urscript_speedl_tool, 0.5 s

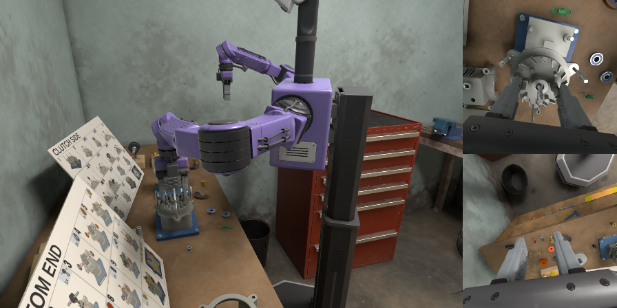R -26 216 1395, 0 100 0, 12 0 -99, 42. L -182 418 791, 0 100 0, 96 0 28, 55. Base. Camera 534, 0 34 94, 100 1 0

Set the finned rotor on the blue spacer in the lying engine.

speedl(in_tool([0.000, 0.000, 0.000, 0.00, 0.00, 0.00]), a=5) # right
rq_move(142) # right
speedl(in_tool([0.000, 0.000, 0.003, 0.00, 0.00, 0.00]), a=5) # left
rq_move(132) # left
set_base([0.000, 0.000, 0.000])
